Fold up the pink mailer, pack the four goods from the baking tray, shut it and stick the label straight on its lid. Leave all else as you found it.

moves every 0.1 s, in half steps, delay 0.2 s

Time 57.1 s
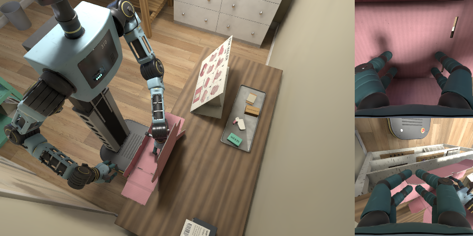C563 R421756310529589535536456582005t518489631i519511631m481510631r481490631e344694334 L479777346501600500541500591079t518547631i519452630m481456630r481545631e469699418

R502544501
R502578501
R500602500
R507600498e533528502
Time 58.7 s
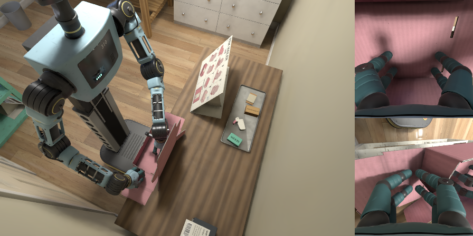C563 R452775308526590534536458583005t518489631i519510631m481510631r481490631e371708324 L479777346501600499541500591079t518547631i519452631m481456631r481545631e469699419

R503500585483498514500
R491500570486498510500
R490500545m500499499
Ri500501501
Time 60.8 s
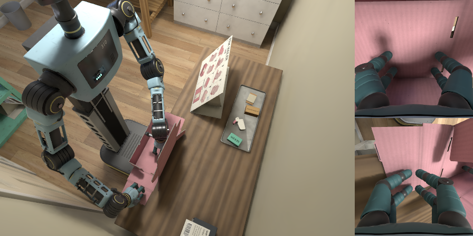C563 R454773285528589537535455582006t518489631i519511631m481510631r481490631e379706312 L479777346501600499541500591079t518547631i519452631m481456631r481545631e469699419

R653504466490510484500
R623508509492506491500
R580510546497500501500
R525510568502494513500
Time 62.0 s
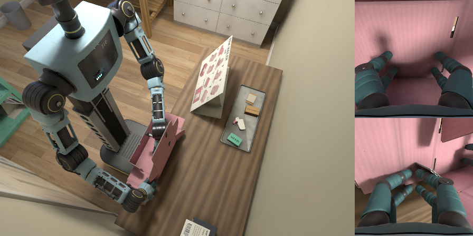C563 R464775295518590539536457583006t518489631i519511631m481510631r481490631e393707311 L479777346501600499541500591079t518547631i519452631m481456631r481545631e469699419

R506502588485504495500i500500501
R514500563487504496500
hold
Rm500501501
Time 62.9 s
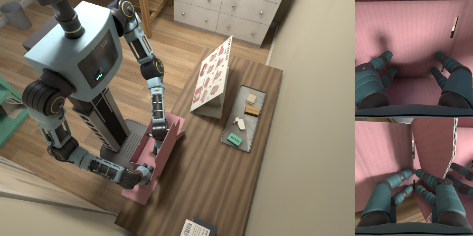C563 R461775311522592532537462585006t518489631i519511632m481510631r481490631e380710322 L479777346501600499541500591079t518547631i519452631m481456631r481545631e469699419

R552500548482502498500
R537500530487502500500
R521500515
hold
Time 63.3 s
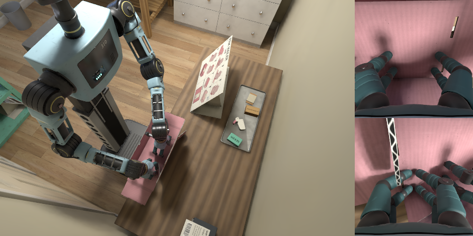C563 R467775317523595522538470587005t519489631i519511631m481510631r481490631e383711326 L479777346501600499541500591079t518547631i519452631m481456631r481545631e469699418

R504500501
hold
hold
Rm500502501
R499502496502500501500
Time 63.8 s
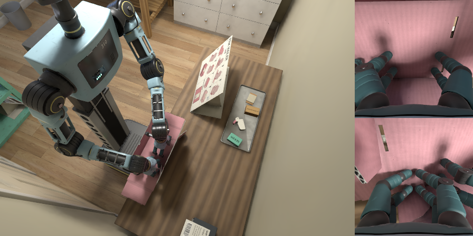C563 R470775319523595519538473588005t519489631i519511631m481510631r481490631e384711328 L479777346501600499541500591079t518547631i519452631m481456631r481545631e469699419

R482504471510498501500
R461504442520496502500
R447504408530494505500
R441496392536492505500
R454468406542492498500m500499499
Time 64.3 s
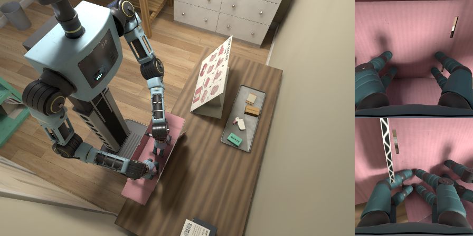C563 R466775314522594526538468587005t519490631i519511631m481512632r481490631e383711325 L479777346501600499541500591079t518547631i519452631m481456631r481545631e469699418

R471436437547494489500e507486456
R487414473549498484500
R499408497550498482500
R512422529550498480500
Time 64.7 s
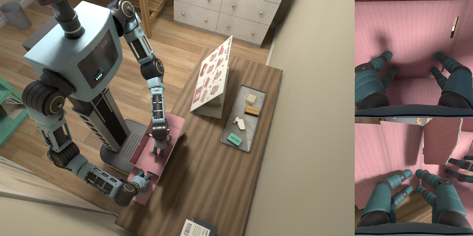C563 R458770301522585548534447578006t519489631i519511631m481511631r481490631e383708315 L479777346501600499541500591079t518547631i519452631m481456631r481545631e469699419

R523444549550498482500
R526482552536498486500
R524514543
R517530539
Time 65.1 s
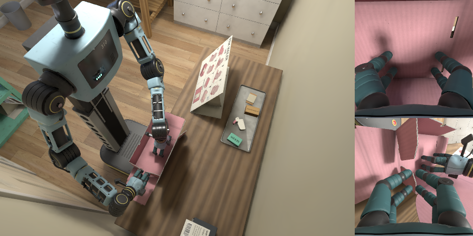C563 R460757305530566568526425561006t519489631i519511631m481511631r481490631e384708314 L479777346501600499541500591079t518547631i519452631m481456631r481545631e469699419

R513532540
R507526544502500501500
R503522545
R503514532
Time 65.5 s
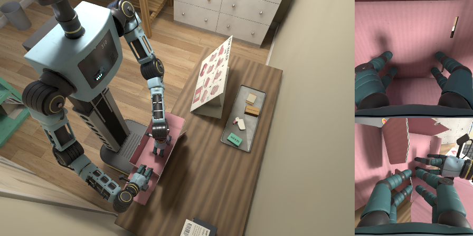C563 R463761312532562572524421557006t519489631i519511631m481511631r481490631e387709317 L479777346501600499541500591079t518547631i519452631m481456631r481545631e469699419

R503504518
R497478501
R488456490
R456456480
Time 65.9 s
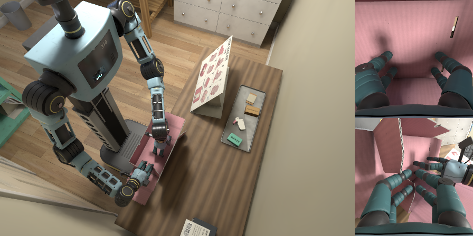C563 R463763317532561572524421556006t519489631i519511631m481511631r481490631e386710320 L479777346501600499541500591079t518547631i519452631m481456631r481545631e469699419

R429472478
R436500489
R466522502
R499532516
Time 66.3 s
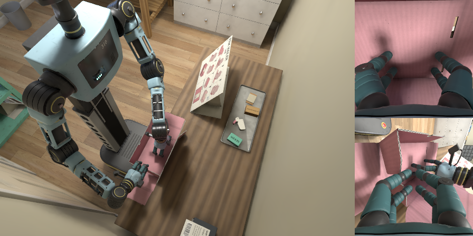C563 R455757314532562572524421557006t519489631i519511631m481511631r481490631e380709320 L479777346501600499541500591079t518547631i519452631m481456631r481545631e469699419

R519532527t500499501
R527530529t500494503
R529526528t500492503
R524514518
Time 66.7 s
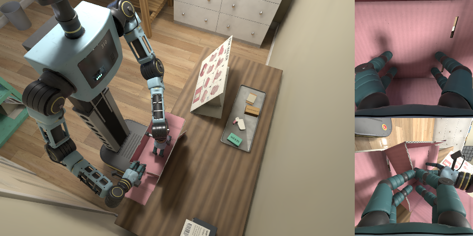C563 R454761316531561573524421556002t518492630i519511631m481511631r481490631e378709321 L479777346501600499541500591079t518547631i519452631m481456631r481545631e469699419

R515502511
R507472504e497500510
R501444498t501493500i500506500m500507500r500493500
R485438472t501481499i500518500m500519500r500481500
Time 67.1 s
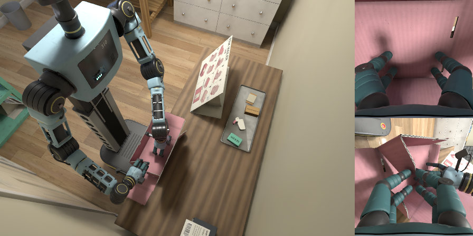C563 R457763319531561573524421556008t518487631i519511631m481511631r481490631e380710322 L479777346501600499541500591079t518547631i519452631m481456631r481545631e469699419

R471450445t500478499i500524500m500524500r500475500
R459464422m500519500
R456472419
R468482440t500498500i500505500e485484462
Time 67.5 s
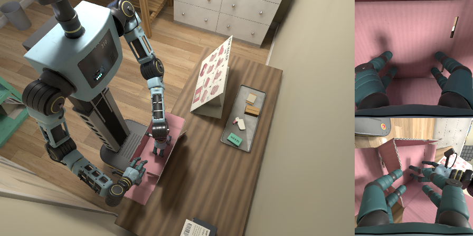C563 R454754315532562572524421557044t519468631i519528631m481529631r481471631e378709322 L479777346501600499541500591079t518547631i519452631m481456631r481545631e469699418

R483490467
hold
hold
hold
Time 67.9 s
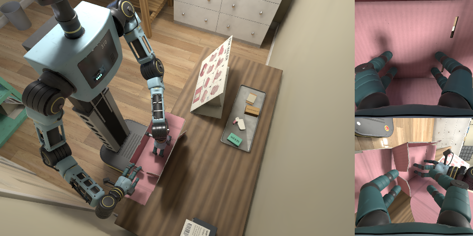C563 R449751305532561572524421556055t519464631i519536631m481535631r481464631e375706316 L479777346501600499541500591079t518547631i519452631m481456631r481545631e469699419

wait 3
R504500501
hold
hold
R486510485465484491500
R465520470430466483500
R450528457401452474500
R443530455392446471500
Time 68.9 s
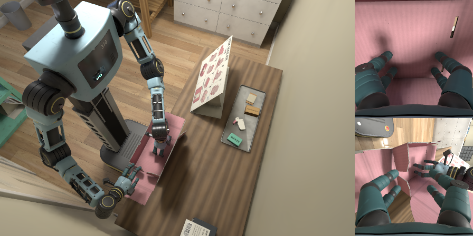C563 R448751305531563571523423559056t519464631i519536631m481536631r481464631e374706315 L479777346501600499541500591079t518547631i519452631m481456631r481545631e469699419

R443530453390446470500
R441530453389446472500
R441532454389446472500e393444569
R441534454387446471500
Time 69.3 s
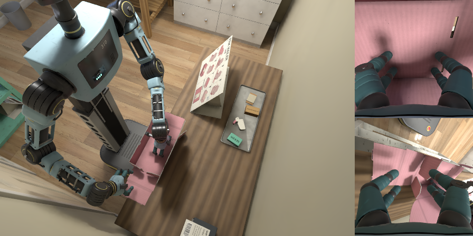C563 R439756297528589535493466594056t519464631i519536631m481536631r481464631e359700317 L479777346501600499541500591079t518547631i519452631m481456631r481545631e469699419

R439536454388446470500
R441534454392448471500
R457524470420462480500
hold
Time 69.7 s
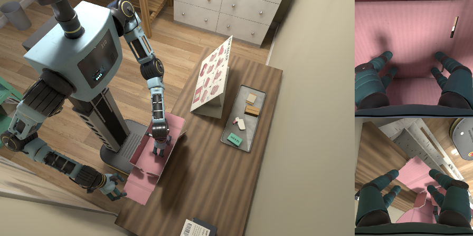C563 R430762288540591488464528589056t519464631i519536631m481536631r481464631e343691328 L479777346501600499541500591079t518547631i519452631m481456631r481545631e469699419

hold
R501504498
hold
R503502499500500500500
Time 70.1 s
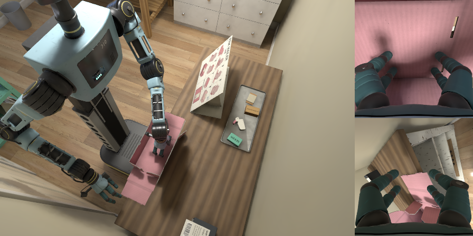C563 R424765284552579466454559567056t519464631i519536631m481536631r481464631e337686336 L479777346501600499541500591079t518547631i519452631m481456631r481545631e469699418

hold
hold
R528486511529514507500t500512500i500488500m500488500r500512500e516518482
R552472522558528516500
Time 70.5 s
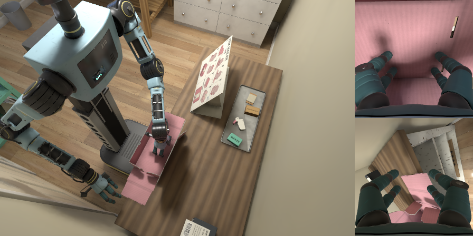C563 R424765284552578466454559566056t519464631i519536631m481536631r481464631e337686336 L479777346501600499541500591079t518547631i519452631m481456631r481545631e469699419

R573462533581540523500t500512500i500488500m500488500r500512500
R580460539590542526500t500512500i500488500m500488500r500512500
R583462542594544527500t500512500i500488500m500488500r500512500e602566421
R583466542594544527500t500510500i500488500m500488500r500512500e614564429
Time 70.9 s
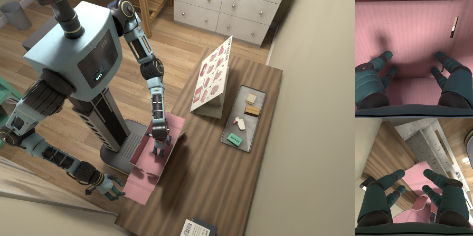C563 R431761287542589483463534586031t519477631i519524631m481524631r481475631e341690331 L479777346501600499541500591079t518547631i519452631m481456631r481545631e469699419

R585472543594544527500t500506498i500489497m500490497r500511497e625558440
R584478545595544525500t500503500i500496500m500496500r500504500e627550454
R583484549597544526500t500507498i500489496m500490496r500511496e627542468
R583492551597544526500t500514494i500480490m500480490r500520490e625536482
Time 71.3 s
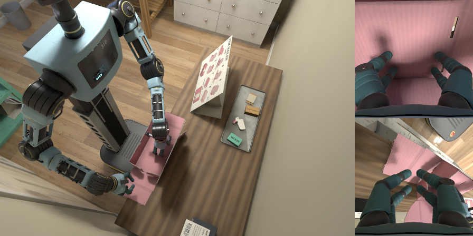C563 R443757295530593522485482597006t519489630i519511630m481511630r481489630e358701320 L479777346501600499541500591079t518547631i519452631m481456631r481545631e469699419

R582500553595544525500t500501499i500497499m500497499r500503499
R578508551589542523500t500496502i500505503m500505503r500495503
R562522544564530518500i500506503
R541534536537518509500i500504502m500503502
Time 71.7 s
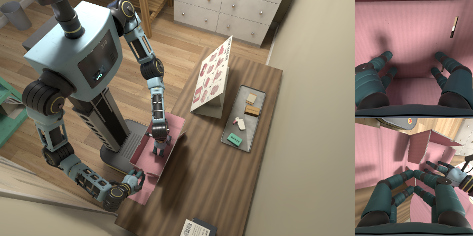C563 R456755304529574560513435574000t519492629i519506629m481507629r481493629e378707316 L479777346501600499541500591079t518547631i519452631m481456631r481545631e469699419

R523536534
R513532538r500499500
R508528542
R506524542r500494502
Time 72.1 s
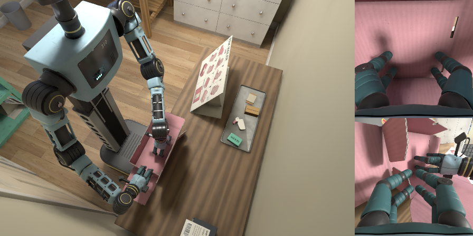C563 R463759310532561573524421556005t519490631i519510631m481510631r481494630e388709317 L479777346501600499541500591079t518547631i519452631m481456631r481545631e469699419

R503518530r500492503
R503510518r500490504
Rr500488505
Rr500486506
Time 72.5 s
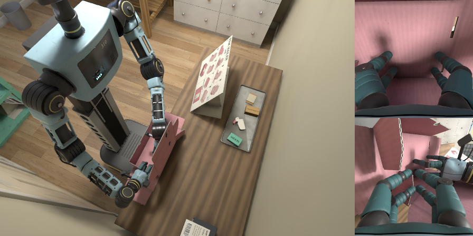C563 R463762316532561572524421556005t519490631i519510631m481511631r481497628e387710321 L479777346501600499541500591079t518547631i519452631m481456631r481545631e469699418

Rr500484506
R503506505499498502500r500483506
Rr500481507
Rr500480507
Rr500479507
Rr500477507
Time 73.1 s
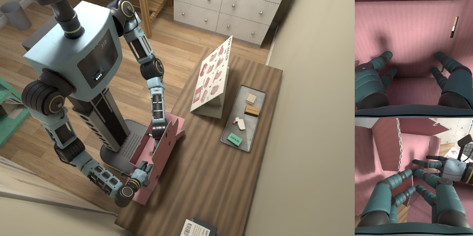C563 R463762316533561572524421556005t519490631i519510631m481511631r481496628e387710321 L479777346501600499541500591079t518547631i519452631m481456631r481545631e469699419

Rr500476508
Rr500475508
Rr500474508
Rr500473508
Rr500471508
Rr500470508
Rr500469507
Rr500468507
Rr500467507
Rr500466507
Rr500465507
Rr500464507
Rr500463507
Rr500462506
Rr500461506
Rr500460506
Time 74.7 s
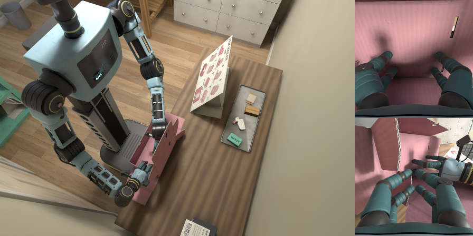C563 R463761316533561572523421556005t519490631i519510631m481511631r481494630e387710321 L479777346501600499541500591079t518547631i519452631m481456631r481545631e469699418

Rr500459506
hold
Rr500458505
Rr500457505
hold
Rr500456505
hold
Rr500455504
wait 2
Rr500454504
hold
R500502500
R494478494r500454504
R471468487r500454503
R438470479r500487501
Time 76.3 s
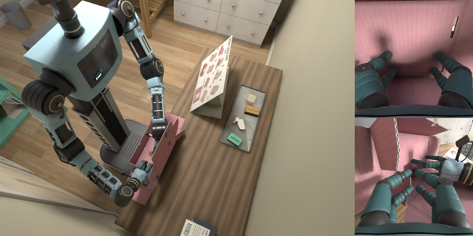C563 R463761317533561572523421556005t519490631i519510631m481511631r481491630e387710321 L479777346501600499541500591079t518547631i519452631m481456631r481545631e469699418

R428488484r500525498
R449512497r500535497
R482526511r500527496
R510532522r500515497
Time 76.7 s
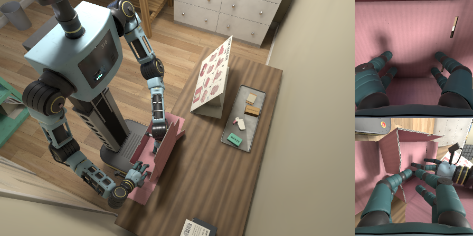C563 R456757314532562572525421556005t519490631i519510631m481511631r481462635e380709321 L479777346501600499541500591079t518547631i519452631m481456631r481545631e469699419

R523532528
R528530530t500493503r500503499
R526522523t500491504
R519510514
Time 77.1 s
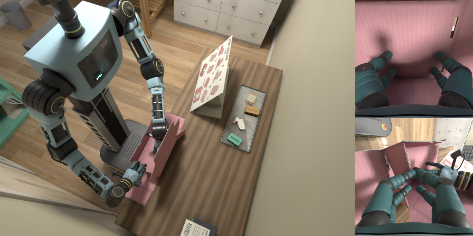C563 R455760316532561573524421556000t518496628i519511631m481511631r481488632e379709322 L479777346501600499541500591079t518547631i519452631m481456631r481545631e469699419

hold
hold
Rr500497501
Rt500500499
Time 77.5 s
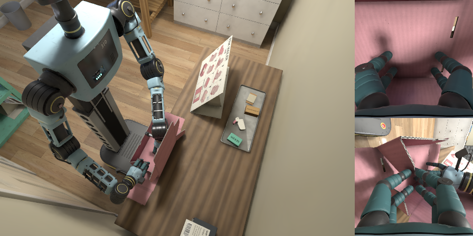C563 R457763319532561572524421556007t518488632i519511631m481511631r481492630e381710323 L479777346501600499541500591079t518547631i519452631m481456631r481545631e469699419

Rt501501499r500496501
hold
Rt500502500
Rr500496502
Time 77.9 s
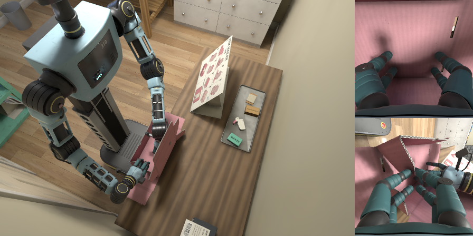C563 R458763319532561572524421556007t519488631i519511631m481511631r481491630e381710324 L479777346501600499541500591079t518547631i519452631m481456631r481545631e469699419

Rr500496502
hold
hold
Rr500496501
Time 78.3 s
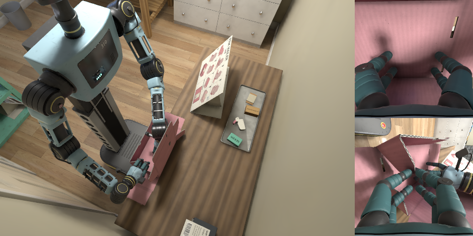C563 R457763319532562572524421556006t519489631i519511631m481511631r481490631e381710324 L479777346501600499541500591079t518547631i519452631m481456631r481545631e469699419

hold
hold
hold
Rt500500499
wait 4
Rt500500501
hold
hold
hold
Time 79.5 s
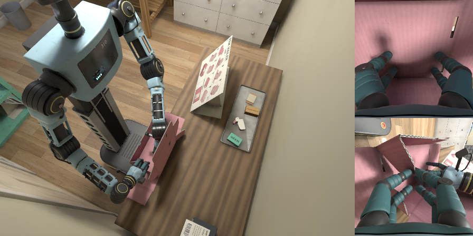C563 R457763319532562572524421556006t519489631i519511631m481511631r481490631e381710324 L479777346501600499541500591079t518547631i519452631m481456631r481545631e469699419

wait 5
Rt500500499
hold
hold
R504486499e500502506
R504458501
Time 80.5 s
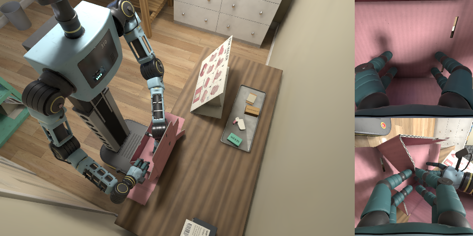C563 R457763319532562572524421557006t519489631i519511631m481511631r481490631e381710324 L479777346501600499541500591079t518547631i519452631m481456631r481545631e469699419

R494440486t500488501i500512500m500512500r500484500
R477444459t500476501i500524500m500524500r500477499
R464458432t500477500i500523500m500523500
R455468417m500516499e479478447
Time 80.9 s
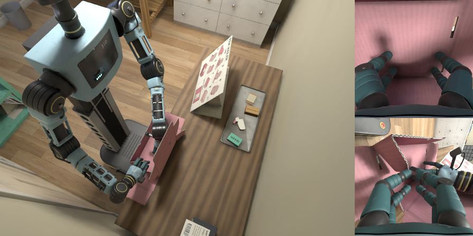C563 R457758319532562572524421557010t519487631i519513631m481513632r481484632e380710324 L479777346501600499541500591079t518547631i519452631m481456631r481545631e469699419

R450480418483490495500i500507499e463472445
R447498429450474487500e438466458
R444516443417458478500
R444526451397450474500
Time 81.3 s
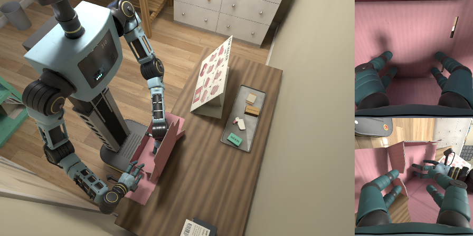C563 R451752308532563571524422558054t519464631i519535631m481535631r481465631e376707318 L479777346501600499541500591079t518547631i519452631m481456631r481545631e469699419

R443530453391446473500
R443532453390446470500
R441532453390446470500e389448560
R441534454388446470500
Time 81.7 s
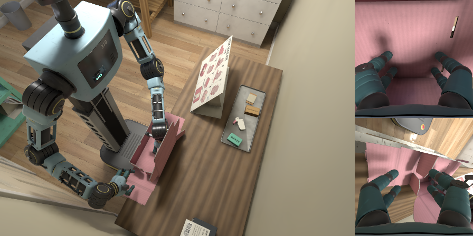C563 R441756298528587540497459591056t519464631i519536631m481536631r481464631e362701316 L479777346501600499541500591079t518547631i519452631m481456631r481545631e469699419

R439534454387446471500
R439536452386446471500
R449530461405454475500
R467518479438470485500
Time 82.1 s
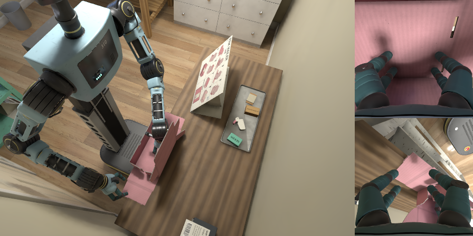C563 R431762289538592493467520592056t519464631i519536631m481536631r481464631e345692326 L479777346501600499541500591079t518547631i519452631m481456631r481545631e469699419

R483508493
hold
hold
hold
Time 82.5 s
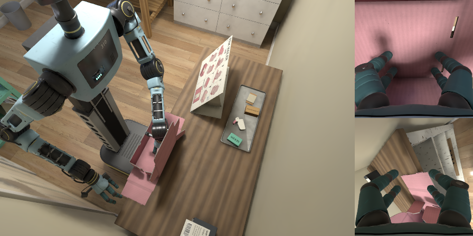C563 R424765283551579466454558567056t519464631i519536631m481536631r481464631e338686335 L479777346501600499541500591079t518547631i519452631m481456631r481545631e469699419

R501494523522518503500t500506500i500494500m500494500r500506500e504506522
R499486550542534507500t500512500i500488500m500488500r500512500
R499482571560548510500t500512500i500488500m500488500r500512500
R500482580565552512500t500512500i500488500m500488500r500512500
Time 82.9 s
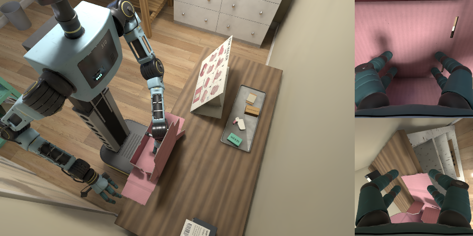C563 R424765284551579466455558568054t519465631i519535631m481535631r481465631e338686336 L479777346501600499541500591079t518547631i519452631m481456631r481545631e469699419

R504486581567554512500t500512500i500488500m500488500r500512500
R504490583567554512500t500512500i500488500m500488500r500512500e528530532
R508494584569554513500t500503500i500497500m500496500r500503500e534534532
R510498583569554513500t500507497i500488496m500488496r500512496e537536530
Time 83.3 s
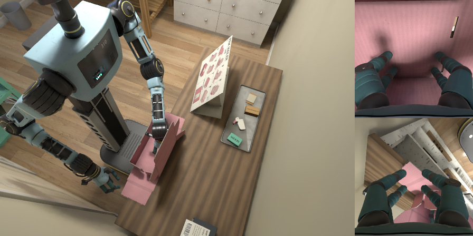C563 R423762296540590482476529592024t519481631i519521631m481521631r481479631e340689343 L479777346501600499541500591079t518547631i519452631m481456631r481545631e469699418

R512502583569554513500t500503500i500495500m500495500r500505500e539534529
R513504581569554513500t500507497i500490496m500490496r500510496e539532529
R513508581569554513500t500514494i500480490m500480490r500520490e541528531
R517512581567552512500t500501500i500497499m500497499r500503499e540526533
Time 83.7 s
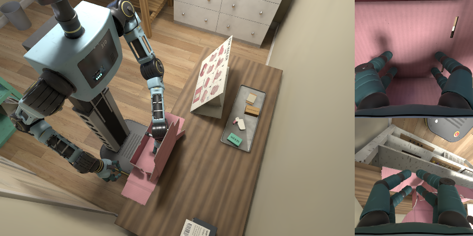C563 R424761310532595506505492600005t519489630i519510630m481510629r481490630e345694348 L479777346501600499541500591079t518547631i519452631m481456631r481545631e469699419

R531532575550538509500t500500501i500498500m500497500r500503500e543526530
R549548563t500496502i500504502m500504502r500496502e544528520
R555544538t500499501i500500501m500500501r500500501e542528505
R552526514t500498501i500504502m500503502r500497502e536526492
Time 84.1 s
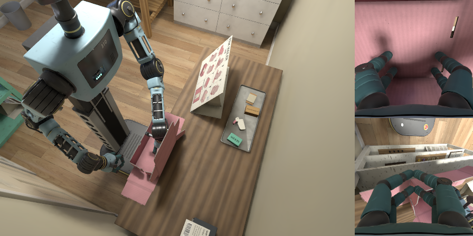C563 R426763323531590530533460586000t519492629i519506628m481507629r481493629e351698354 L479777346501600499541500591079t518547631i519452631m481456631r481545631e469699418

R543510497t500499501e529522486
R533502489
R522502490m500502501
Rr500499500
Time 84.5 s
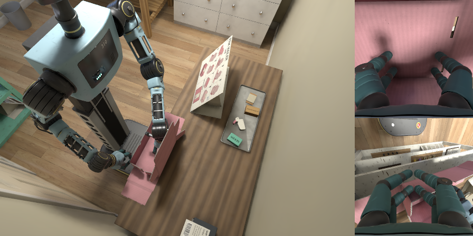C563 R434768328532589533536456583003t519490631i519509630m481509631r481491631e358703353 L479777346501600499541500591079t518547631i519452631m481456631r481545631e469699418

R507500498
hold
Rm500501500r500498500
hold
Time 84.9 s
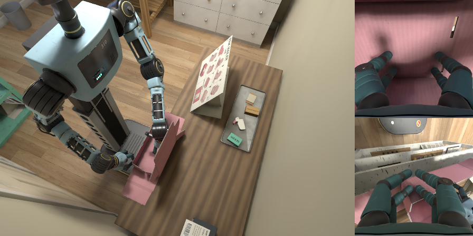C563 R437768327532589533536456583004t519489631i519510631m481510631r481490631e359704352 L479777346501600499541500591079t518547631i519452631m481456631r481545631e469699419

Rm500502500
hold
Rm500501500
hold
Rr500500501
hold
hold
hold
hold
Rm500499500
hold
hold
hold
hold
Rr500499500
hold
hold
hold
hold
Rr500500499
hold
hold
hold
hold
hold
Rr500500501
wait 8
Rm500499499
hold
hold
Rm500500501
hold
hold
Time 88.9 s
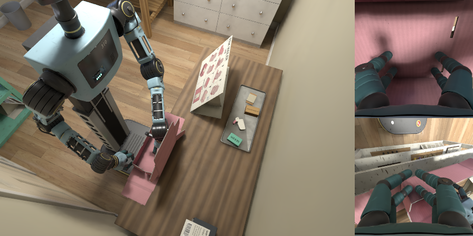C563 R437768327532589533536456583004t519489631i519510631m481510630r481489631e359704352 L479777346501600499541500591079t518547631i519452631m481456631r481545631e469699419

hold
hold
Rm500501500
hold
Rm500501499
hold
hold
hold
Rr500500499
hold
Rm500500501
hold
hold
hold
Rr500500501
hold
hold
hold
hold
Rm500500499
hold
hold
hold
hold
hold
Rm500500501
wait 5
